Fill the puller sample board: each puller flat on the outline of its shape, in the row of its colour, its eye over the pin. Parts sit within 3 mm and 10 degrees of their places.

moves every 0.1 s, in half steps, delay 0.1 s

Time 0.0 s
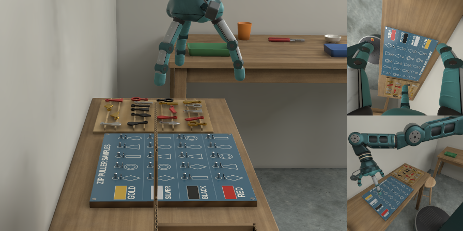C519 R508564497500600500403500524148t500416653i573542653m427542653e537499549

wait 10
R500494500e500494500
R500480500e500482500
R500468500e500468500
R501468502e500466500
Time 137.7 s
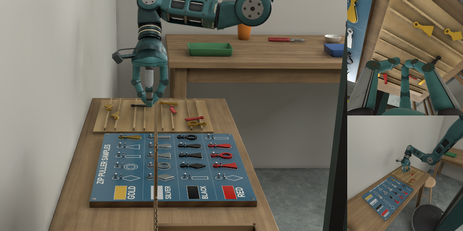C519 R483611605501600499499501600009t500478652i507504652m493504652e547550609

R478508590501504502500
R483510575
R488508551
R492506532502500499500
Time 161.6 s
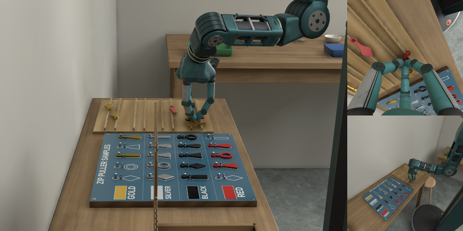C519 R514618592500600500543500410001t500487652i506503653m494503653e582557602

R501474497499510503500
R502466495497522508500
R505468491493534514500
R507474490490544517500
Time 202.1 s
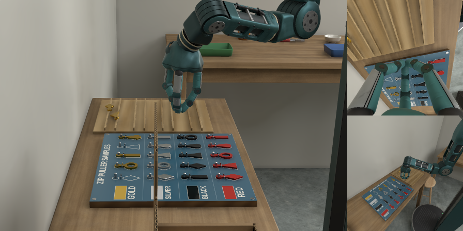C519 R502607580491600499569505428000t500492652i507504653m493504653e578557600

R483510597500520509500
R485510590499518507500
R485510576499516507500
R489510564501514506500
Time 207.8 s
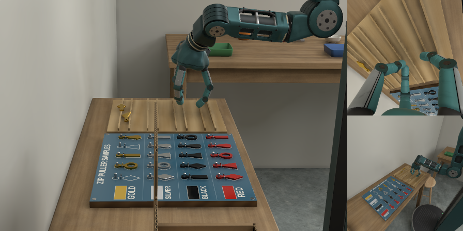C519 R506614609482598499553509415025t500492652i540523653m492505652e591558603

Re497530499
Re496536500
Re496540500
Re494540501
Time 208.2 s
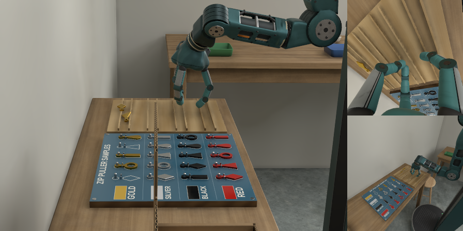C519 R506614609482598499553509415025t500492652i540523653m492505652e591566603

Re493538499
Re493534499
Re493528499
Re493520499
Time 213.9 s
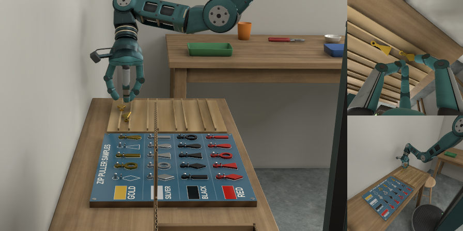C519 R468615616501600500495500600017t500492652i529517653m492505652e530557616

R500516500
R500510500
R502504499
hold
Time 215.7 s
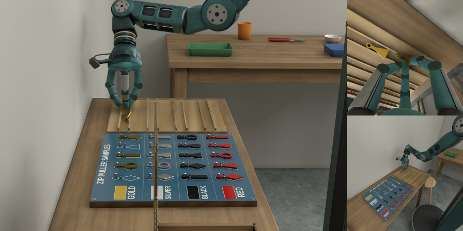C519 R468618616500600500495500600008t500493654i519511653m493504654e530556616

hold
Rt500512494
R500494500
R500488500
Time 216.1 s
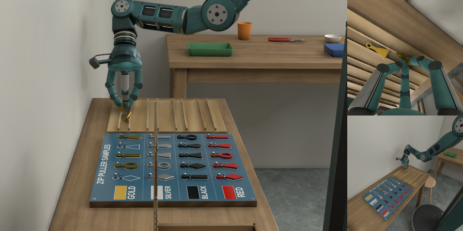C519 R468618616501600500495500600007t500493653i519511653m494503653e530556616

R500486500
R502488499
R500488500
R500490500
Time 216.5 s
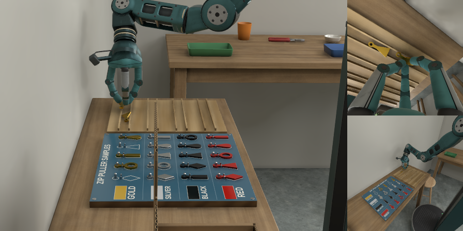C519 R468615616500600500495500600007t500493654i519511653m494503653e530556616

R500494500
hold
hold
R500492470501492502500
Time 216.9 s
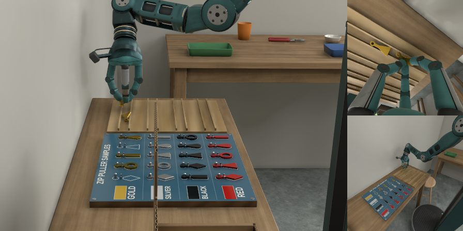C519 R468614616500600500494500600007t500493654i519511653m494503653e530556616

R499486437502484504500
R500484410502476505500
R500484395503470507500
R500486380504464509500
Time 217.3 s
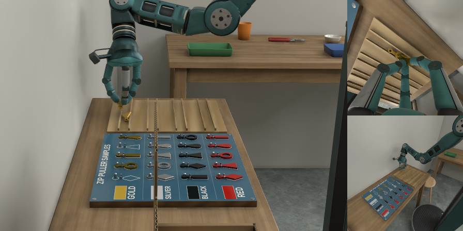C519 R467611599496600501478498597007t500493654i519511653m494503653e531558607

R501490373504456509500
R501492368507450510500
R499494367509444511500
R499496367509438511500
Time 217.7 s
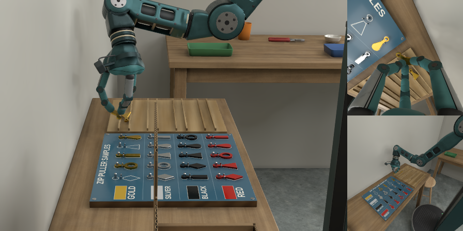C519 R467609570488599504445490583007t500493654i519511653m494503653e529557593

R497494373509434511500
R499494383511430510500
R498496392514426507500
R503498407513422505500
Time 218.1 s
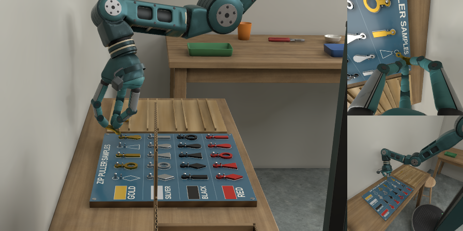C519 R467608542478597504409478535007t500493654i519511653m494503653e524548576

R506496425512420503500
R511498441513420501500
R514498452513420501500
R516498462511420500500
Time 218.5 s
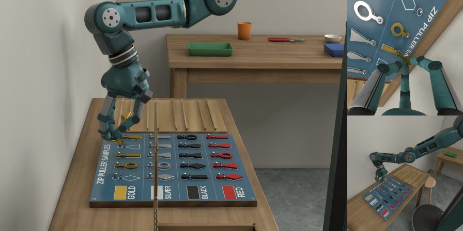C519 R469608529475597499406476475007t500493654i519511653m494503653e520536563

R519500468511418500500
R518500472513420501500
R518500477513420501500
R516500478515418500500
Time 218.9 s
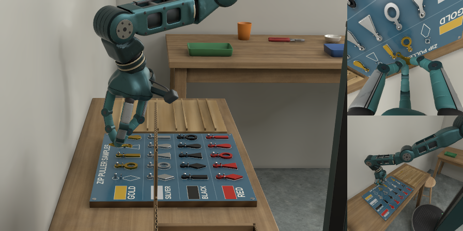C519 R472608524477597494432480430007t500493654i519511653m494503653e523532555

R516502478515418500500
R511502475514420498500
R511504475516420497500
R506502473516420497500
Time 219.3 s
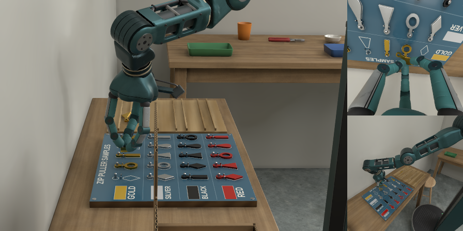C519 R475609519482598493485491402007t500493654i519511653m494503653e528533550

R506502473516418497500
R506502473514418496500
R507504475513420494500
R504502474511418495500
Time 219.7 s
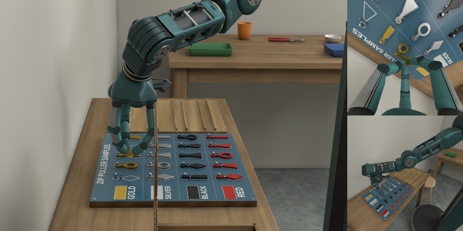C519 R477609513489599495544501410007t500493654i519511653m494503653e533536548

R502502475509418496500
R504504479509418496500
R504504479507418495500
R502506479505418496500
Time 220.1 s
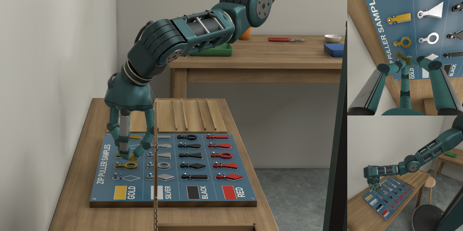C519 R477610508495600497588503453007t500493654i519511653m494503653e538544551

R501508482505420496500
R502510484503426497500
R501512488499438498500
R501514493499456498500
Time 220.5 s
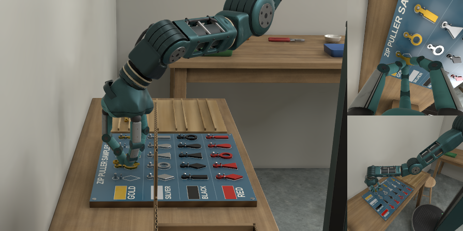C519 R478612504499600498600501505007t500493654i519511653m494503653e540549556

R500512496499474498500
R499506498499488498500
hold
R500500500498500501500
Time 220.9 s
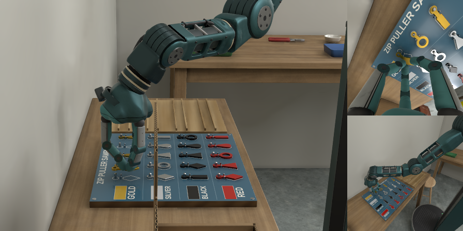C519 R478614504500600498598500518007t500493654i519511653m494503653e539549556

hold
hold
hold
R502506499
R502512499
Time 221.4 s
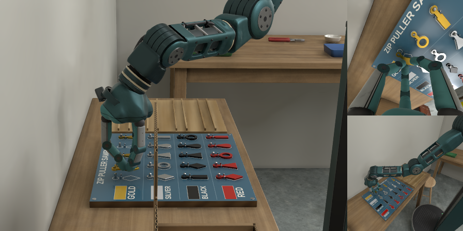C519 R478614504500600497598501518007t500493654i519511653m494503653e540549557

R502518499
R501518502
R501514502
R500510500
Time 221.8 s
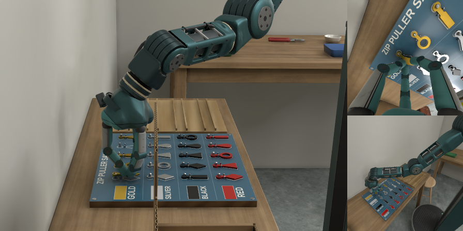C519 R478618504500600497598500518007t500493654i519511653m494503653e540549556

hold
hold
hold
Rt500499499i503501500m498501500
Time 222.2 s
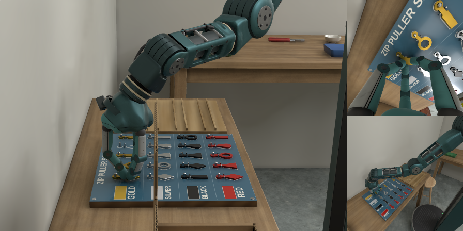C519 R478618504500600497598500518007t500493654i519511653m494503653e539549556

hold
Rt500500499i503501500
Rt500502498i503502500m501500499
Ri503502500
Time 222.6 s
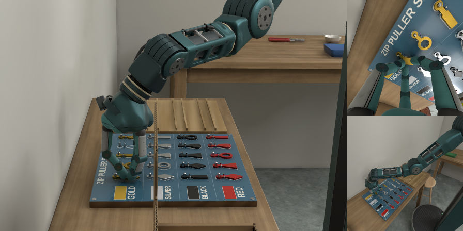C519 R478618504500600497598500518011t500492653i521512653m492505654e539549556

Rm502499499
Rm502499499
hold
hold
R501492502m502499498
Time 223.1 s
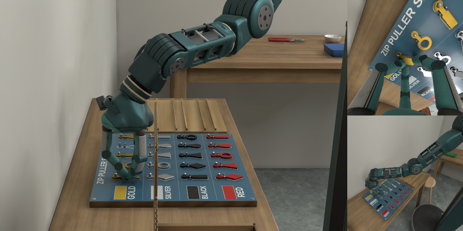C519 R478618504500600497598500518013t500492652i524514653m492504653e539549556

R500484504
R497476519502502499500
R495470537504506500500
R494470555504510500500
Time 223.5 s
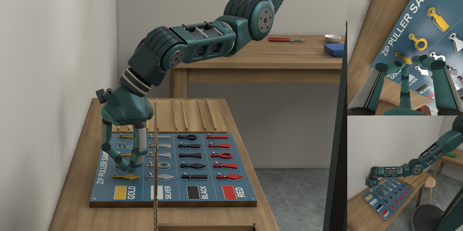C519 R477613508500600498599500516012t500492652i524514653m493504652e541552559

R494476570504512498500
R491482585503514497500
R488488593505516496500
R487492600505518496500
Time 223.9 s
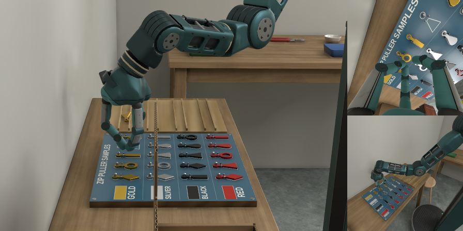C519 R476609525501600501600498505012t500493652i524514653m493504652e542558568

R489494603505520496500
R488496608505520496500
R487496610504522494500
R487496610504522494500
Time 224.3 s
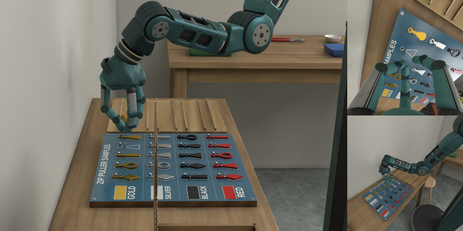C519 R473608548505600502599495490012t500493652i524514653m493504652e543562579

R485496611506522493500
R487496610505522491500
R486496609505522491500
R487496604507520490500
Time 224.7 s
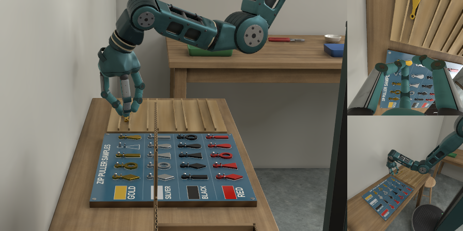C519 R471607572512599504596490473012t500493652i524514653m493504652e541564587

R488498601506518489500
R488502593506516489500
R489506585506514489500
R489512575508512488500
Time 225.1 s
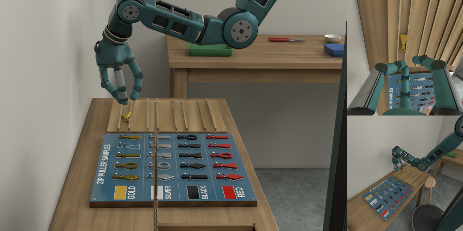C519 R468608593521598506590483461012t500492652i524514653m493504652e536562594

R492520560507510490500
R494528542505506491500
R498530525503502492500
R498520510503500497500
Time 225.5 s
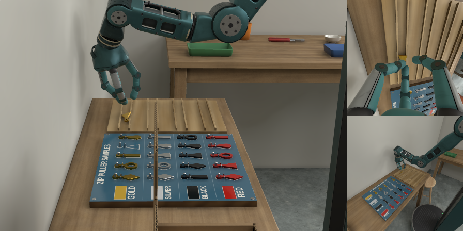C519 R467613603529596508587478456012t500492652i524514653m493504652e532559597

R499508503
hold
hold
Ri492495502m492505500
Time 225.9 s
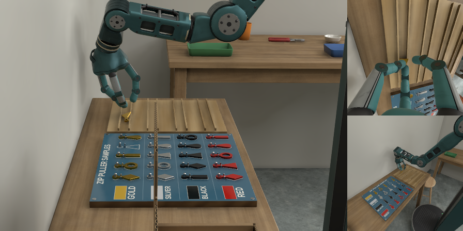C519 R467614604529595509587478456012t500493652i524514653m493504652e532559597

hold
Ri490494500m489506501
Ri487493496m487507502
Rm487508502
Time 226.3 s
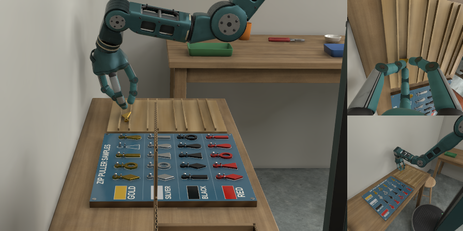C519 R467614603528595509587478456012t500494651i512507654m481511653e532559597

Rm486508501
Rm486508501
Ri497498499m486508500
Rm486508499
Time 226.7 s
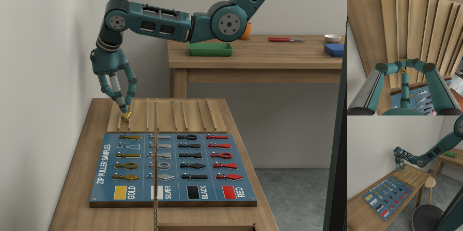C519 R467614603528595509587478456022t500493651i508505652m464521654e532559597

Rm486508498
Rm489507498
hold
hold
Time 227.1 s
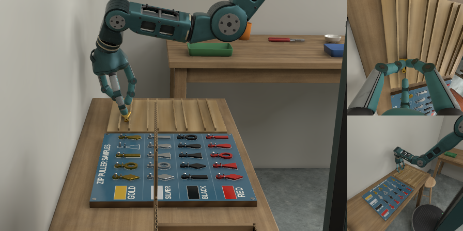C519 R467614603528595509587478456033t500493651i508505652m450529652e532559597

hold
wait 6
R501508508500502500500
R502514514
R502518510
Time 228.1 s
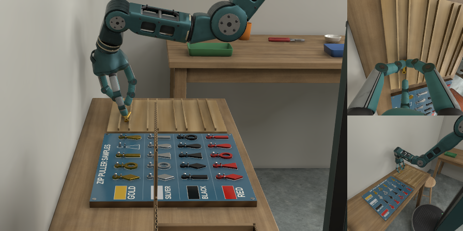C519 R467615605529595508587478455034t500493651i508505652m449530652e532559597

R502520504
R501516502
R500510500
hold
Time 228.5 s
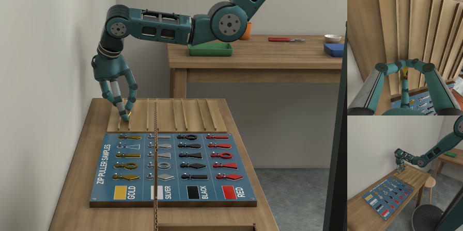C519 R467619605529595508586478455034t500493651i508505652m449530652e532559598

hold
R500500500
hold
Rt500500501i498499500m503498500
Rt500502501i496498500m505497500
hold
R501500497m505497500
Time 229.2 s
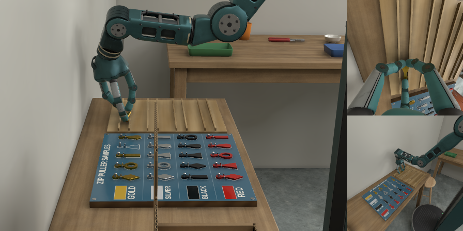C519 R467619605529595508587478455031t500493653i508505654m452528652e532559598

Rm505497501
Rm505497500
Rm504497500
Rm504497500
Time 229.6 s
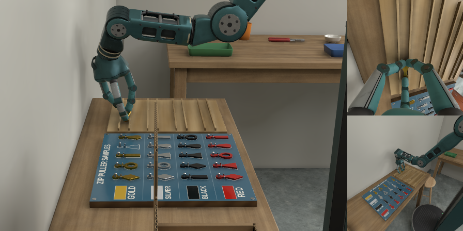C519 R468619605529595508587478455027t500493653i508505654m457525653e532559597

Rt500504498i493496497
Rt500508496i489494494m509495499
Rt500510495i485492491m513493498
Rt500509495
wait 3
R500496500
R500490500
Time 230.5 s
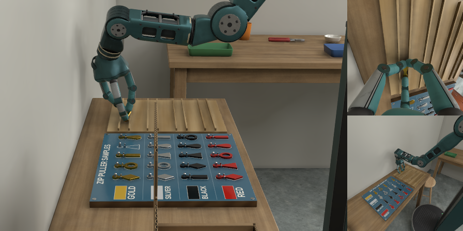C519 R468619605529595508587478455025t500496652i508504654m457525653e532559597

R500486500t500505497i489494493m509495498
R500484500t500502499i493496496m505497499
R500484500t500502499
R500486500i493496496
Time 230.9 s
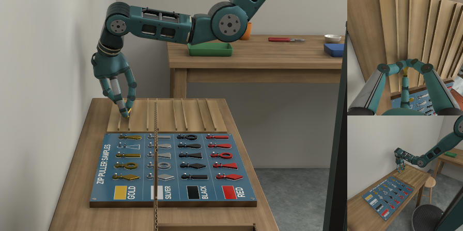C519 R468616605529595508587478455026t500495652i508505654m457525653e532559597

Rt500502498
hold
Ri494496496
hold
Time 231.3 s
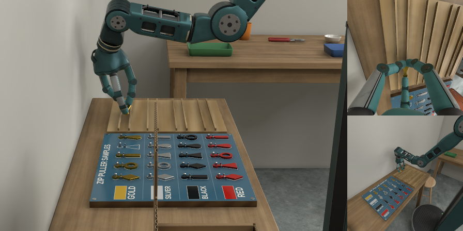C519 R468615605529595508587478455026t500494652i508505654m457525653e532559597

hold
Rt500502499
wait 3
R500494500
R500480500e500484500
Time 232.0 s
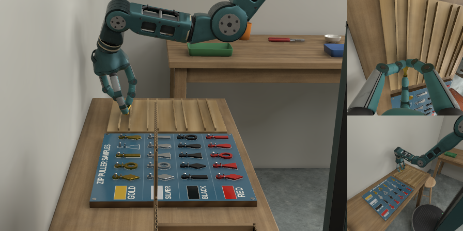C519 R468614605529595508587478455027t500494652i508505654m457525653e532559597

R500464500e500466500
R500452500i494497497e500456500
R500448500e500456500
R500452500e500458500
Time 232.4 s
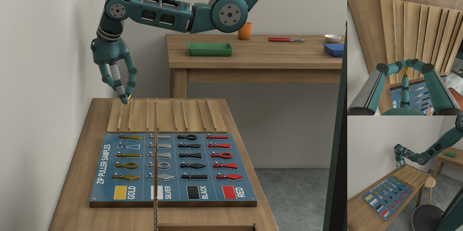C519 R468604605528596508587478455027t500494652i508505654m457525653e532551597

R500464500e500460500
R500480500e500466500
hold
Rt500501499
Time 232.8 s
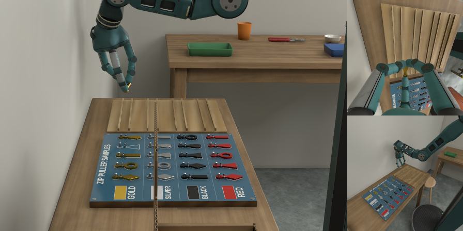C519 R467599605529595508587478455027t500494652i508505654m457525653e532544597

hold
Ri495497497
Rt500502499
hold
R502502490501506502500
R506506473503520507500
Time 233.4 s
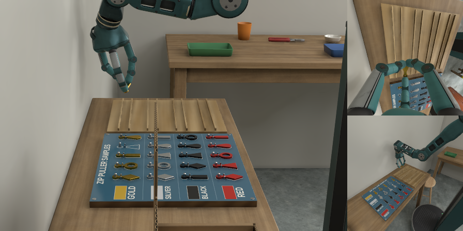C519 R468600604528596508586479453027t500494651i508505654m457525652e532545597

R513510455507534510500
R517512438507546512500
R518516427506556515500
R520518421507564516500
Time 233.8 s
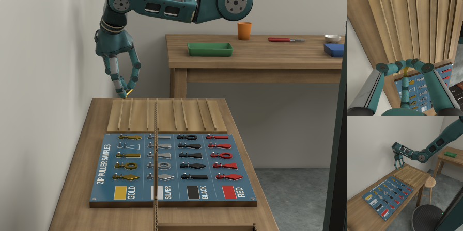C519 R470602594523597505572487431027t500494651i508505654m457525652e535546591

R522518416505570515500
R522516412502574514500
R522518412502576514500i495497497m501499500
R522520412499576513500t500498501i499499500m501499501
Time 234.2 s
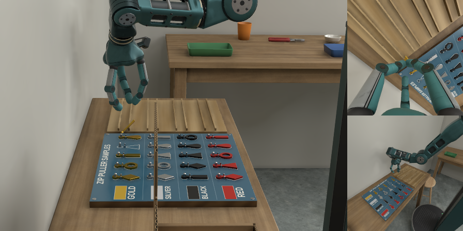C519 R475606576512599499528496404023t500494651i508504653m462522652e534543582

R521518414498574510500t500499501m504498501
R517516420497568508500
R516514427494560507500t500501500i498499499m505497500
R515514439494548507500m505497500
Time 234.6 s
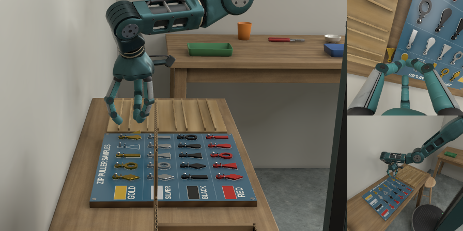C519 R479610557503600495477495403022t500493652i508505654m465520653e530537573

R510514454495536504500m505497500
R507514471495524502500t500498500i497499499m505497500
R504512485496512502500m505497500
R502506495m505497500
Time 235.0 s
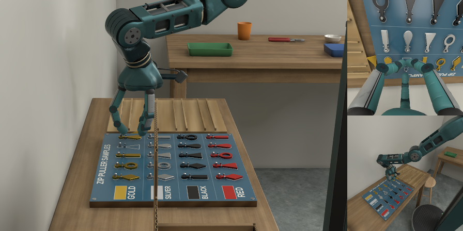C519 R481613548498600491454491411017t500492652i508504654m471517653e529535570

Rt500499500m505497500
Ri498499499m505497500
Rt500499500m505497500
Ri498499499m505497500
